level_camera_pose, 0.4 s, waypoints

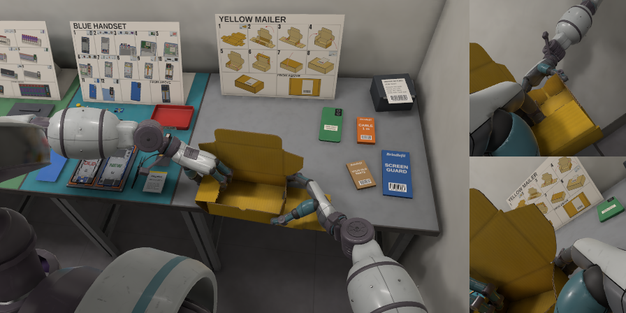R 36 946 558, -92 33 22, 23 0 97, 119, tips 21 -19 148, 30 129 151, 6 130 154. L -155 948 616, 28 96 -7, -93 29 22, 32, tips 21 -28 152, 29 -80 152, 6 -82 151. Base. Camera 986, -8 79 60, 99 10 0
R509736389408533522523500597119t500500500i500500500m500500500 L461737404528596493407529522032t500500500i500500500m500500500 B500500500

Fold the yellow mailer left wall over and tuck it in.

R508737389408533521523500597113t498522503i500478504m499481500 L462738404518598495405519524008t504465490i500516496m500507499
